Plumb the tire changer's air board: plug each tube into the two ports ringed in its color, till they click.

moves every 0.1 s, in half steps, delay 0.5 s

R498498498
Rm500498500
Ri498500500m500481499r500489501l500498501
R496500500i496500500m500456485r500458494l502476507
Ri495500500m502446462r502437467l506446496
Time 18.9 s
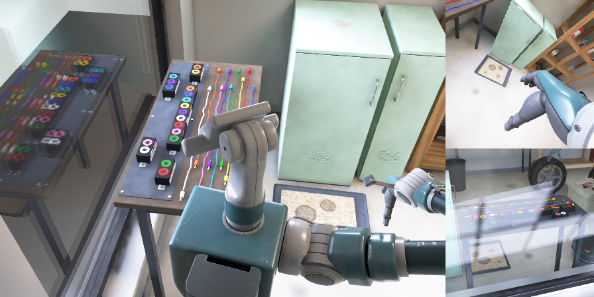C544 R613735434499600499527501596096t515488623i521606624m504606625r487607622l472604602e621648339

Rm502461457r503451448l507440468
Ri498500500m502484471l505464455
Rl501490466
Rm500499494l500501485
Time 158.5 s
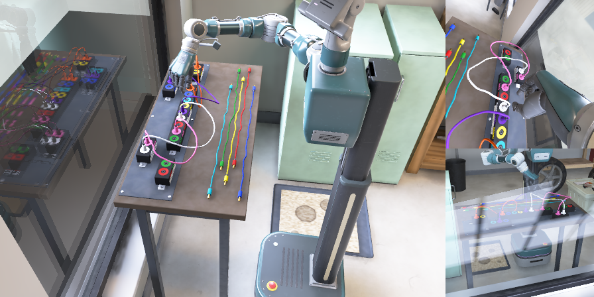C544 R463734572497600504455502410008t516530624i516564625m507543574r490540566l478539559e548697623

R537500384491428527500
R539502384487430527500
R537502382482430526500
R536502378480428524500e446538445
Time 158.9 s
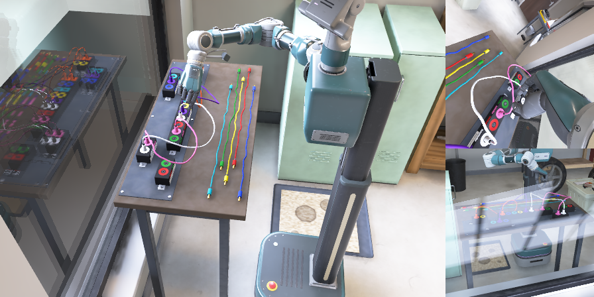C544 R470734549474597499504500400008t516530624i516564625m507543574r490540566l478539559e543700620

R534502374478428520500e439536434
R534508374476430518500
R531534384475432514500
R527564403475436510500
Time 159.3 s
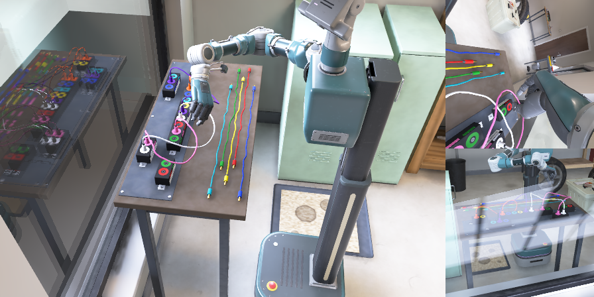C544 R476734525462589475552498414008t516530624i516564625m507543574r490540566l478539559e535706614

R516598440476444506500
R505618473480456506500e501558446
R501616494490474503500e509544467
R502600498496490502500e512534481
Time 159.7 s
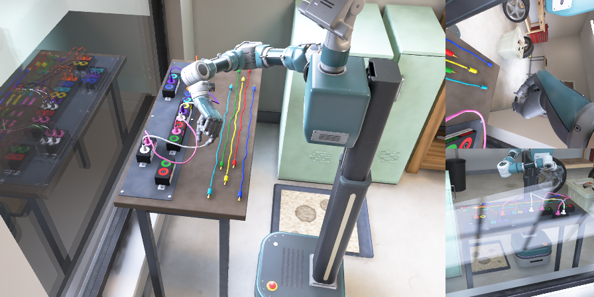C544 R483735499470577444587497450008t516530624i516564625m507543574r490540566l478539559e523714600

R504578498
R504558500
R502530498
R500510498
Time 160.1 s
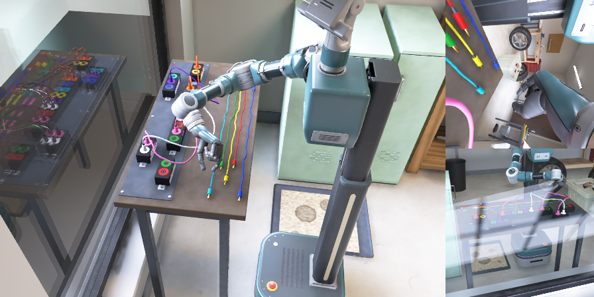C544 R487755487491566425599496484008t516530624i516564625m507543574r490540566l478539559e519727585

hold
hold
hold
hold
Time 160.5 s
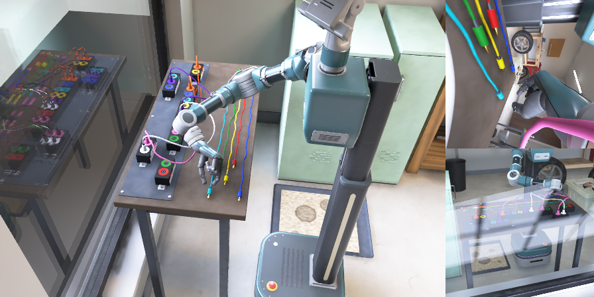C544 R487770488492565425599496486008t516530624i516564625m507543574r490540566l478539559e521733582

R500500498
R500502500
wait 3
R502516500
R502532502500498502500
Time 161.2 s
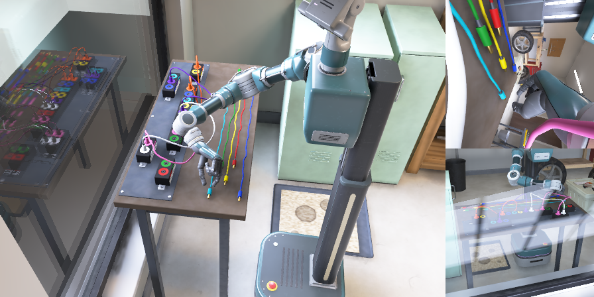C544 R487770487492566425599497486008t516530624i516564625m507543574r490540566l478539559e522733581

R502540502
R502536500
R502528498
R502522498
R502516498
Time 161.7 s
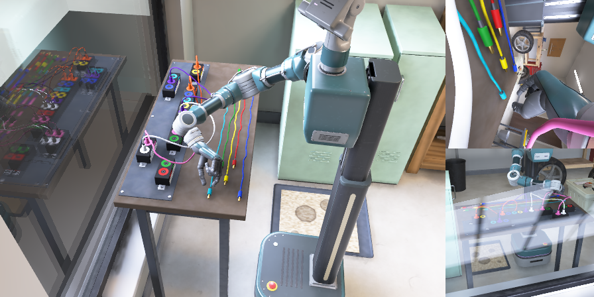C544 R487771488492565425599497486008t516530624i516564625m507543574r490540566l478539559e522734581

R502516498
R502510498
R502508498t501501500
Rt502509498i501492498m500500498r500500498l501500499
